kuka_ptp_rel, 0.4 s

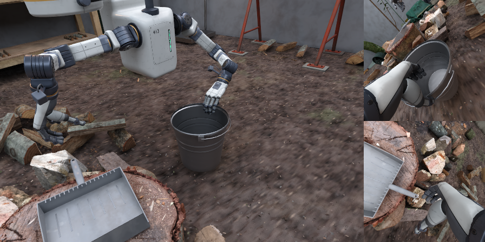R joints 124 93 -111 69 73 -108 87, 278 -582 446, 10 45 -89, -43 -78 -45, 70, tips 7 -9 123, 21 77 125, 4 76 125, -13 77 121, -18 34 83. L joints 22 43 -42 108 79 -67 -54, 336 70 254, -1 -10 -99, 0 99 -10, 63, tips 15 -6 124, 21 -84 125, 4 -85 126, -12 -85 122, -28 -87 109. Torso joints 20. Camera 955 -737 849, -60 58 -55, 72 69 -7

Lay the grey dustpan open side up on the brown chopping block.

R: GRIP(70.6)
L: PTP_REL {A1 2.95, A2 -7.01, A3 -3.98, A4 -1.22, A5 -6.30, A6 -0.27, A7 5.90}
L: GRIP(43.0)
L: SET_thumb({thumb_x 0.0, thumb_y -1.4, thumb_z -0.4})
